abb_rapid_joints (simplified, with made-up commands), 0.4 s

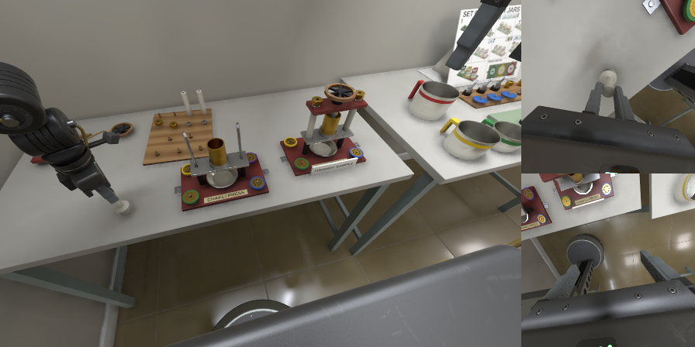R joints -1 147 20 108 -80 58 124, 358 -427 409, 0 0 -100, 0 -100 0, 110. L joints 116 36 -125 109 -65 13 -80, 507 288 82, 0 0 -100, -87 -50 0, 22. Torso joints 667. Base. Camera 124 -19 537, 61 -15 -78, -24 -97 0
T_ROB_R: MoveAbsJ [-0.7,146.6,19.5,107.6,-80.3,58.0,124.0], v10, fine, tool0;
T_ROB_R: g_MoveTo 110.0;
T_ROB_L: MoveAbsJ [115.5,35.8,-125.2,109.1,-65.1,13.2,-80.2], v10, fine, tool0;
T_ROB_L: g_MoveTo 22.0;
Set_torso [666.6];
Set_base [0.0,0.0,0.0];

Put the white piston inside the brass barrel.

T_ROB_R: MoveAbsJ [-0.7,146.6,19.5,107.6,-80.3,57.9,123.9], v10, fine, tool0;
T_ROB_L: MoveAbsJ [122.6,35.1,-121.5,111.5,-69.6,20.1,-78.4], v200, fine, tool0;
T_ROB_L: g_MoveTo 13.8;
Set_base [-0.1,0.0,0.0];
